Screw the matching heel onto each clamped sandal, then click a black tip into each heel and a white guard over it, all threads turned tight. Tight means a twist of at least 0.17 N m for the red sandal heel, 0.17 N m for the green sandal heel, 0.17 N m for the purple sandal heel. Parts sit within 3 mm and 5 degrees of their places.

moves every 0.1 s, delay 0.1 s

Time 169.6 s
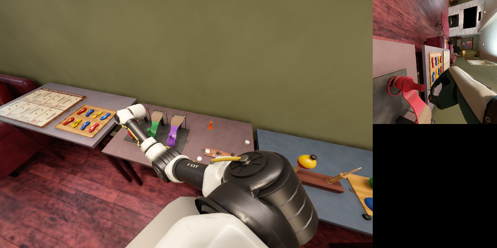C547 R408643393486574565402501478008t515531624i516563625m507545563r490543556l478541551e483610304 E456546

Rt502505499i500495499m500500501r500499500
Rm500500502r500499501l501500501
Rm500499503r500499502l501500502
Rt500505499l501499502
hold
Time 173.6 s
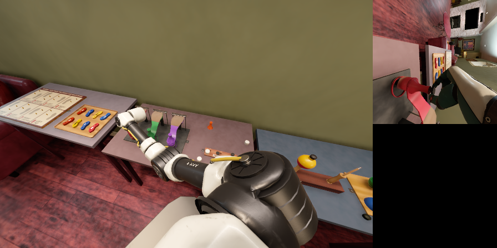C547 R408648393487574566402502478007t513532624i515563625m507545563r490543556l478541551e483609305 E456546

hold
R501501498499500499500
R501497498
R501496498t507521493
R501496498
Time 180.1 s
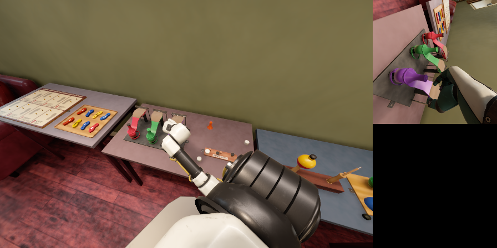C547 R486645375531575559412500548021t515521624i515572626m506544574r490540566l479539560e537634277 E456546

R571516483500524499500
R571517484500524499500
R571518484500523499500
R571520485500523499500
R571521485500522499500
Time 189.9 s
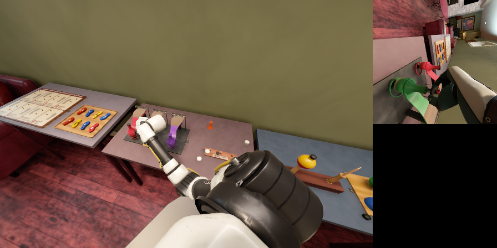C547 R441645383503574567400500504009t515528624i515561626m507545563r490543556l478542551e504629287 E456546

R500505498
R500505498
R500503498
R500502499
hold
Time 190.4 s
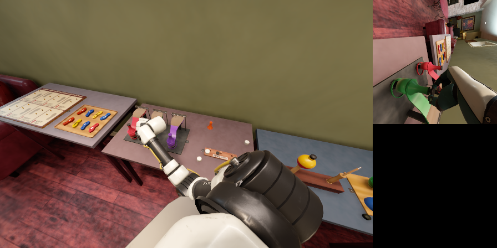C547 R441648383503574567400500504009t514529624i515561626m507545563r490543556l478542551e504629287 E456546

Rt503511498
hold
hold
R500501499t503518495i503482493l500500501
R500503499t504521494i504480492
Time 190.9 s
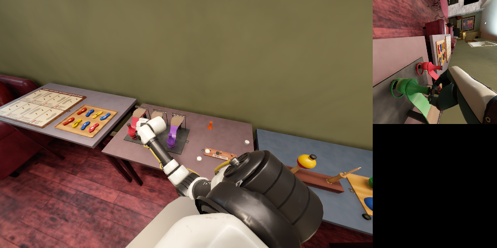C547 R441648383503574567400500504009t515528624i515561626m507545563r490543556l478542551e504629287 E456546

R500505499t504522493i504478492
R501506499l501500500
R501505498t504522493i502478491
hold
R500500499
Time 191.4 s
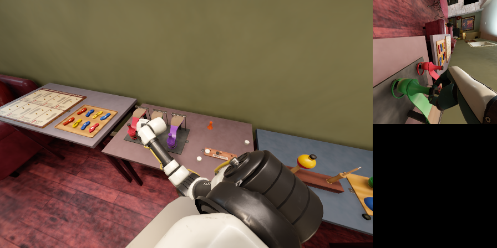C547 R441649383502574567400499504009t514529624i515561626m507545563r490543556l478542551e505629287 E456546

R500497499
R500496499
hold
hold
hold
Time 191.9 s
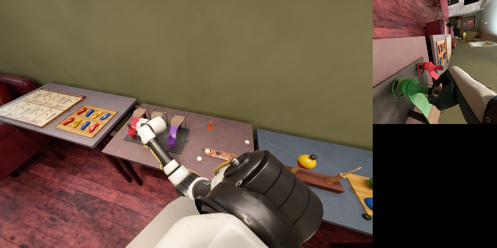C547 R441648382503575567400500504009t516529624i515560626m507545563r490543556l478542551e505629287 E456546

hold
hold
R500497499
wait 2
Rt501512497i502489496
Rt499500500i500500501
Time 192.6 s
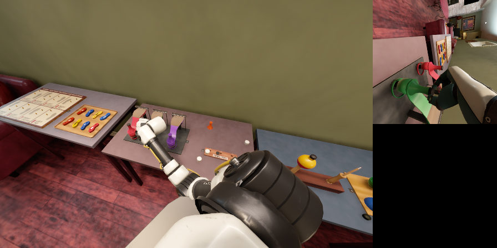C547 R441648382503575567400500504009t516529624i515560626m507545563r490543556l478542551e505629287 E456546

Rt500498500i500502500
Rt500496500i500504500
Rt500490500i500512499m500500502r500499502l500499501
Rt499479500i499524499m500497504r501497503l501498505
Rt499482500i500522499m500500506r500498506l500499503
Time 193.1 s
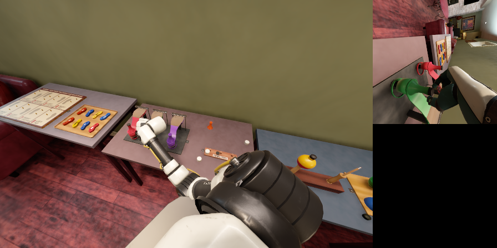C547 R441648383503574567400500504021t516521625i515570626m507545564r490542557l478541552e504629287 E456546

Ri500513499m500500506r500499504l501499505
Rt500497500m499500506l501499504
Rm499500505r500500502
Rr500500502l500499502
Rm500500502r500500502
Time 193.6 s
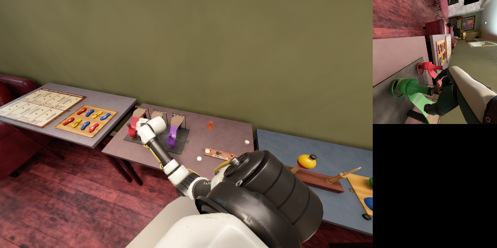C547 R441648382503574567400500504045t515506625i515588625m506544573r490540563l479539558e504629287 E456546

Rr500500502l500500501
Rr500500502
R501499500
R503500502
R505501504
R507503506
R507504506
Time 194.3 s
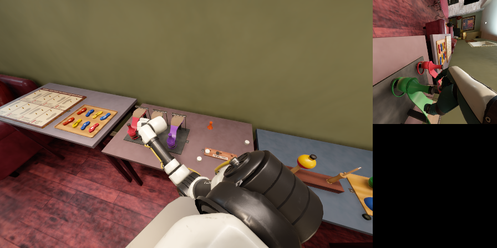C547 R442649384503574567400500504044t515506625i515588625m506543574r490540566l478539559e506629288 E456546

R508506505
R508506503
R506506501
R504505500
R502507499
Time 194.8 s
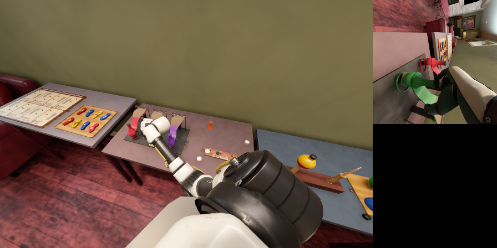C547 R446652386503575567400500504044t515506625i515588625m506543574r490540566l478539559e509630290 E456546

R501508498
R500509498
R501512498
R502516498
R502517498
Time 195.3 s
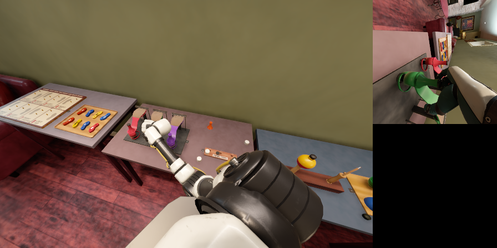C547 R446654387502574567400499504044t515506625i515588625m506543573r490540566l478539559e510630290 E456546

R502514499
R502514498m500500502
Rm500500503
hold
hold
R501508498t500510500i500487501m500500502
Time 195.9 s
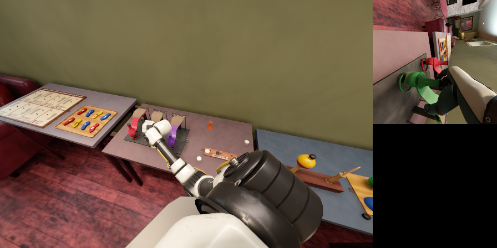C547 R446655387501574568400498504045t515506625i515588625m506544573r490540566l478539559e511630290 E456546

R499500498
R495484499t500509499i500488500
R496468498t500508500i500494500
R512457495500506500500t500503500i501493499m500500499
R536462489500513500500t500510498i501486497m500500497r500501498l501500498
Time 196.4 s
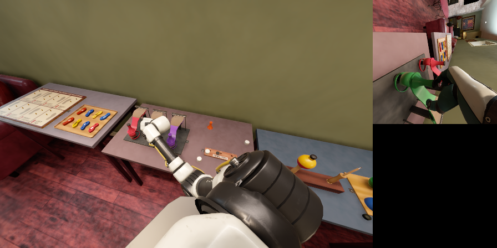C547 R445648386503575566400500504025t515519625i515573626m507544574r490540566l478539559e509629289 E456546

R556477485499519500500t500501499i500498499m499500500r500500501l501500500
R565490483499523501500t499500500i499505501m500500501r500500501
R567501483499525501500m500500502l500500501
R566507483499527501500t500499501
R565512483498529501500
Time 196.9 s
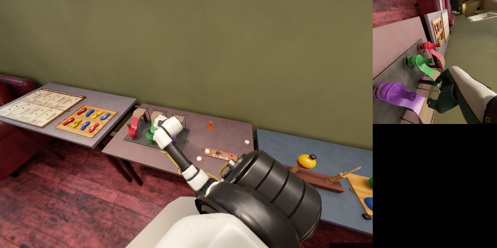C547 R473642379523576561407498537022t515521624i515572625m506544574r490540566l479539559e523633283 E456546

R564516484498530501500
R565520484498531501500
R565522485499531500500
R564524485499531500500
R563527486499531501500
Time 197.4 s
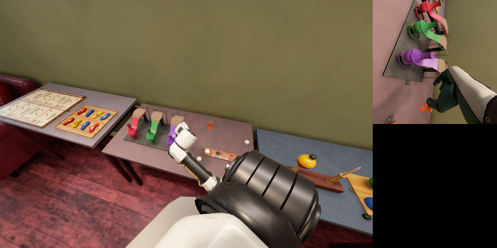C547 R507652369548579539439498580022t515521625i515572626m506544574r490540566l479539560e548632274 E456546

R562529486498530501500
R561529486498528501500
R560530486498526500500
R558531486499524500500
R549528488499519500500
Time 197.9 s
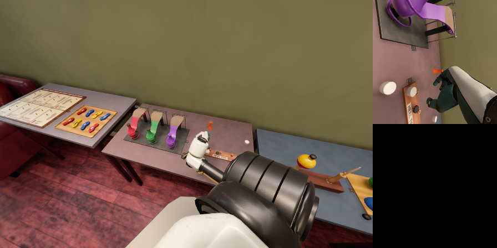C547 R534665362558581514477499597022t515521625i515572626m506544574r490540566l479539560e564626273 E456546

R540524490499515500500
R527517494500509500500
R517511496500506500500
R507505498
hold
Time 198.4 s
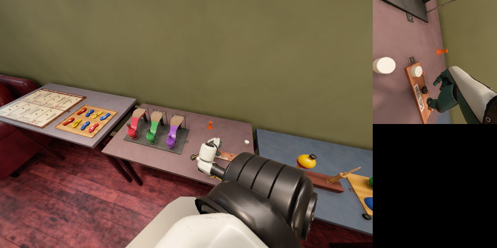C547 R549674358558581503495500600022t515521625i515572626m506544574r490540566l479539560e574620272 E456546

hold
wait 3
R498500501
R497500501
hold
hold
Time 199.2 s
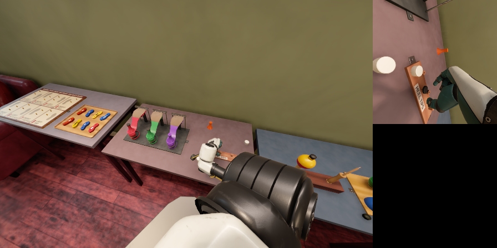C547 R549675358559581503496500600022t515521625i515572626m506544574r490540566l479539560e574620272 E456546

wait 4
R499500499500497500500
R499502499500493500500
R500506498500485500500
R500509498500480500500
R500511497500476500500
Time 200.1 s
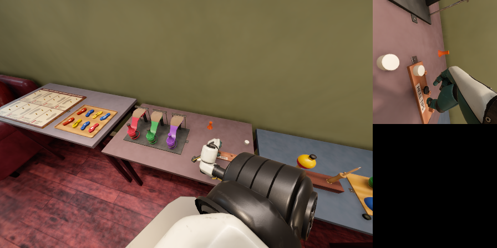C547 R549676358558581508487500599022t515521625i515572626m506544574r490540566l479539560e577619271 E456546

R500511498500476500500
R500508498500481500500
R499505499500488500500
R498501500500494500500
hold
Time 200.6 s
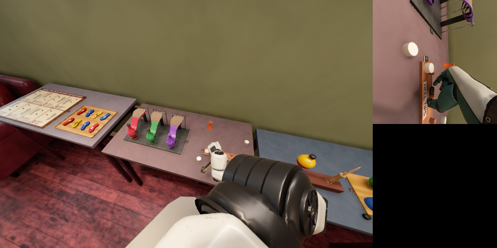C547 R549681358553581527454500589022t515521625i515572626m506544574r490540566l479539560e586611269 E456546

hold
R499499500t500507500i500494500
hold
Rt500506500i500494500
Rt500505500i500494500
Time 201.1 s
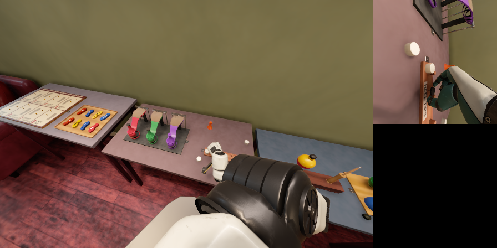C547 R550681358552581527454500589015t515526625i515568626m506544574r490540566l479539560e586611269 E456546

Rt500505500i500494500
Rt500505500i501493500
Rt500504499i501495499
Rt501508497i502491497m500500498r500500498l500500498
Rt502513495i502487495m500500497r500500497
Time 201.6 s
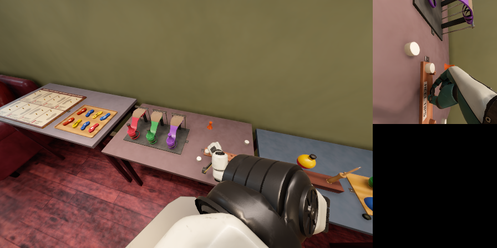C547 R550681358552581527454500589009t515529625i515563627m506544574r490540566l479539560e586611269 E456546

Rm500500497r500500497l501500497
Rt501514496m500500497r500500497
Rm500500497r500500497l501501497
Rt501513497m500500497r500500497
hold
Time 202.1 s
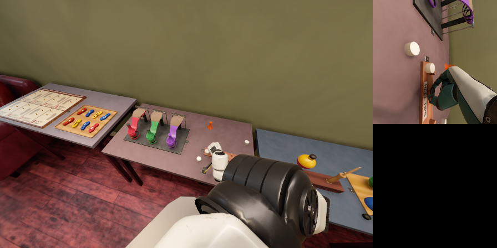C547 R550681358552581527454500589008t515530624i516562625m507544569r490540561l479540555e586611269 E456546

Rm500500497r500501497l500500498
hold
R499498500
R499492500t502514496m500500497r500501498l500501498
R497484500
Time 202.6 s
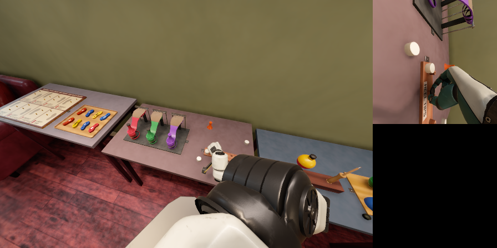C547 R550681358552581527454500589008t515530624i516562625m507544566r490541558l479540553e586611269 E456546

R490473502499498500500
R479465504498497499500m500501498r499501499l500501499
R463462508496493498500
R449466511495490498500
R439470513494487498500
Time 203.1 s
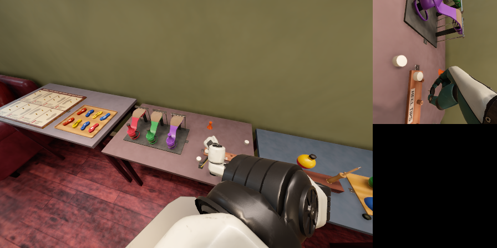C547 R538666360551581528447505584009t515530624i516562625m507545562r490542556l478542551e586610276 E456546

R435472513495484499500
R434473512496481500500
R434473511497479501500
R434471510499478502500
R434470510501477503500
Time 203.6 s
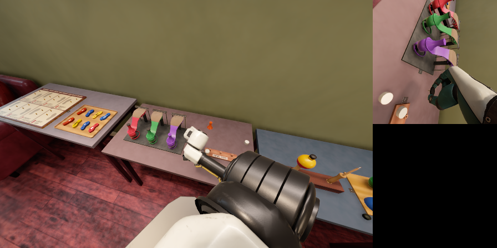C547 R507654367541583537424509564009t515530624i516562625m507545562r490542556l478542551e559628279 E456546

R435470508503477503500
R438471507504477503500
R445477505505480503500
R455484505505483503500
R471496502504489502500
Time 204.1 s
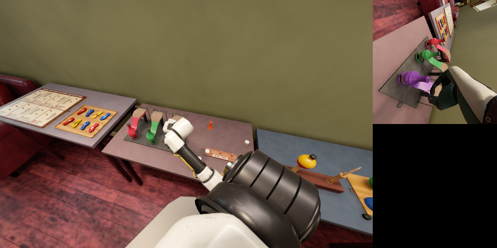C547 R481643371523582552407503537009t515530624i516562625m507545562r490542556l478542551e538633282 E456546

R484504501503494501500
R494505499
R498502499
R499499499500499501500
hold
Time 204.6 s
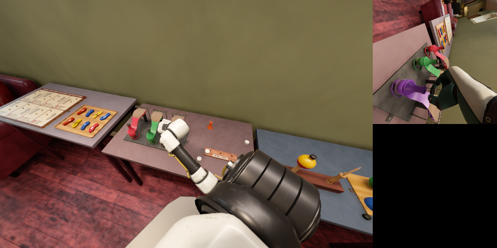C547 R475643372518581556405500530009t515530624i516562625m507545562r490542556l478542551e532634281 E456546

hold
hold
Rt503513496r500501500
hold
R500498498
hold
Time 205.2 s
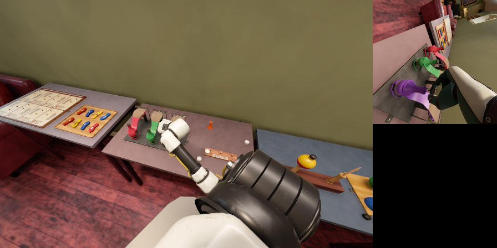C547 R475643372517581556404500529009t517530624i516562625m507545562r490543556l478542551e533634282 E456546

hold
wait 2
Rt500513497i502487496
hold
hold
R500500500500500499500
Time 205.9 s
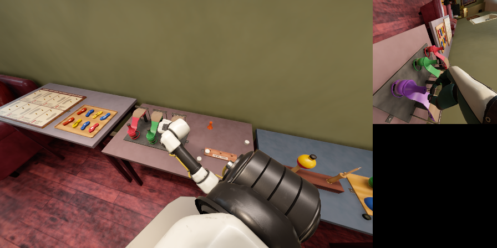C547 R475643372517581556404500529009t516530624i516562625m507545562r490543556l478542551e533634281 E456546

R500502500
R500503500500500498500
R499503500
R499504500
R499505499
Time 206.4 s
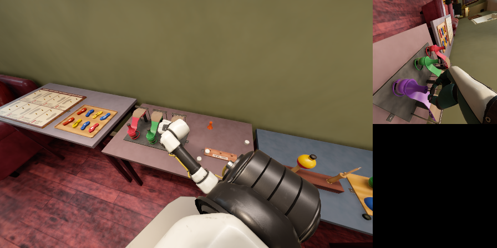C547 R475645372519581556404502529009t516530625i516562625m507545562r490543556l478542551e532634281 E456546

R500506499
R499505499
R499503499
hold
hold
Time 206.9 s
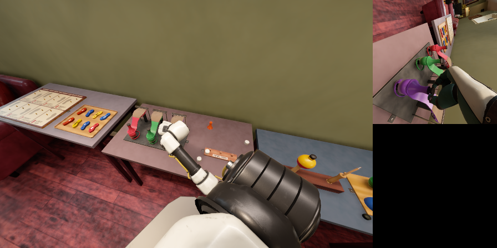C547 R475647373519581556404502529009t515530624i516562625m507545562r490543556l478542551e532634280 E456546

hold
R500502499t503519494i503482494m500500501
R499504498t503522492i503479492
R499506498i503478492
R499506499
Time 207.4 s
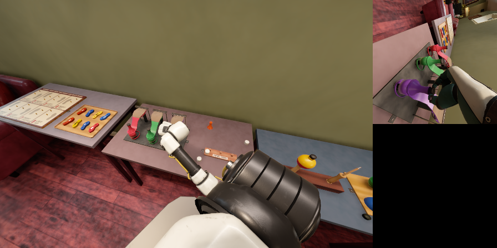C547 R475648372519580556404501529008t515531624i515562625m507545563r490543556l478542551e532634280 E456546

hold
hold
R500500499
R500496499
R500496499t506521493
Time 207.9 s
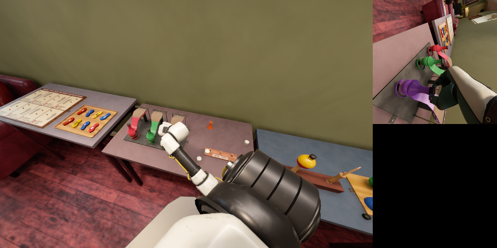C547 R475648372518580557404501529008t514531624i515563626m507545563r490543556l478542551e532634280 E456546

hold
hold
hold
hold
Rt501516495i503483494
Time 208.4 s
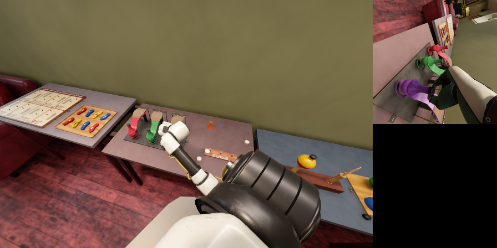C547 R475648372519581556404502529008t517531624i515562626m507545563r490543556l478542551e532634280 E456546

Rt500506499i501494499
Rt500499500i500501500
Rt500497500i500503500
Rt500495500i500505500
Rt499483499i500517499m500498503r500498504l500498504
Rt499479500i500522499m500499504r500499504l500499503
Rt499483500m500500506r500498507l501498506
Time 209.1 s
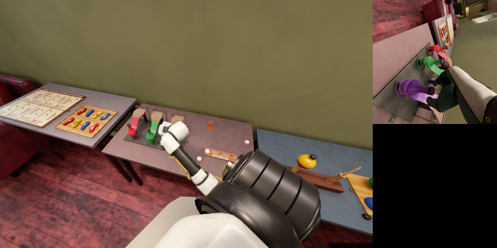C547 R475648372519581556404502529032t516515624i515580625m507544566r490541559l478540553e532634280 E456546

Ri500508500m500500506l501500503
Rm499500506r500499505l500500503
Rr500500502l500500502
Rm500500503r500500502
hold
Rl501500501
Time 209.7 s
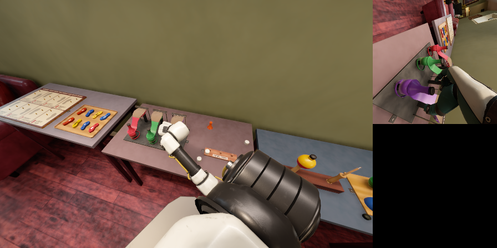C547 R475648372519581556404502529045t516506624i515588625m506544574r490540566l478540559e532634280 E456546

hold
R502499501l500499501
R504500502500500501500
R506503503
R507505503
R509506502
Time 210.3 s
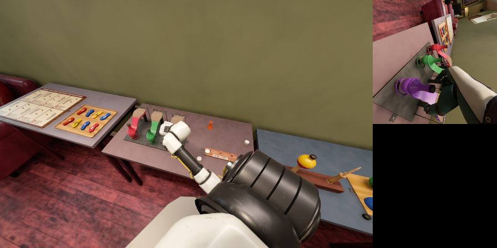C547 R477649373518581556404501529045t516506624i515588625m506544574r490540566l478539560e535634281 E456546

R509507502
R507507500
R504507499
R501507499
R500508499
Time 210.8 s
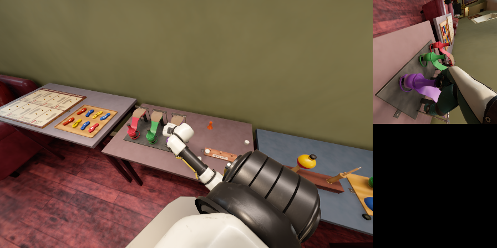C547 R480653374518581556404501529045t516506624i515588625m506544574r490540566l478539560e541633281 E456546

R500509499
R501511499
R502515498500501500500
R502517498m499500501
R501515498499500499500
